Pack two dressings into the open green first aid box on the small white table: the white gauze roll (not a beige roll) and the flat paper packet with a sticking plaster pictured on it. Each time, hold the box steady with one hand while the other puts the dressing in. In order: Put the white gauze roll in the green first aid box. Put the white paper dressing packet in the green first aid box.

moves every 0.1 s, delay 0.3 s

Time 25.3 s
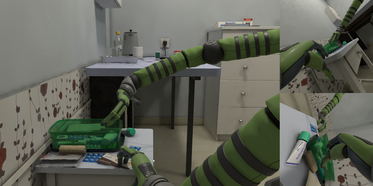C510 R467568475437565457532471410026t515520647i523561644m506561644e579504525 L492588411459561568531579447076t515504644i523413644m506413644e578504335

Rt500505500i500495500m500494500 L500501485i499503500m500505499
Rt500504500i500495500m500494500 L500501490501500500500i499504500
Rt500499500i500495500m500494499 L500499496507500503500m500505499
Ri500495500m500499499 L500497500513500507500
Rt500501500i500499499m500498499 L499494503519500511500
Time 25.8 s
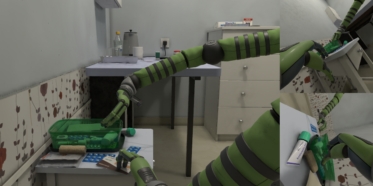C510 R467569475437565457532471410010t515527647i523553644m506551644e579504525 L491588406459561568531579447076t515504644i523413643m506413644e578504334

Rt500508500i499498498m500498499 L498492505521500513500m500499500
Rt501513499i498496497m500496498 L498492506523499514500i500499501m500498501
Rt501513499i498494497 L499493506521499513500t500498500i500503500m500502500
Ri499493497m500494497 L500493504516499510500t500493501i500508500m500509500
Ri499492497 L500493502t500489502i500512500m500512500
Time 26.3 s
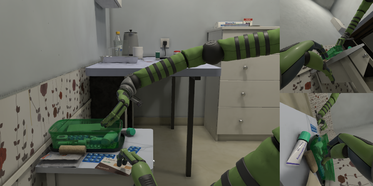C510 R467569475437565457532471410007t515527647i523550644m506549644e579504525 L491586406454545577523590462072t515504644i523417643m506417643e580515335

L501492500t500488501i500512500m500512500
L501491500t500488501i500512500m500512500
R500499500 L501490500t500489501i500512500m500512500
R500499500501500500500 L500490500t500488500i500512500m500512500
L500490500t500488500i500505500m500505500
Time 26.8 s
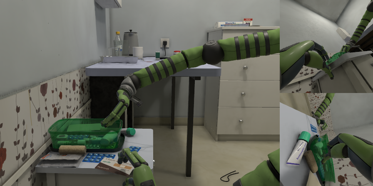C510 R467569475437564457532470410003t515531646i523550643m507549644e579504525 L490582408449523583511597480047t515492646i523430644m506430643e583529342

L501491500t499500500m499500500
Lt500497501i500505499m500503500
Lt500497500i500502500m500502500
Lt500495500i500501499m500501499
Lt500501499i500501500m500502500
